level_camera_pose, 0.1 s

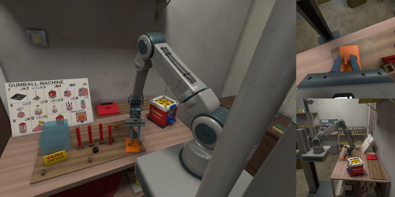R -21 573 612, 8 80 -60, -99 0 -14, 27. Base. Camera 615, 4 45 89, 100 -9 0
R495643403508580440401500486027 B500500500

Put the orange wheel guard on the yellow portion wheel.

R495647403508580440401500486027
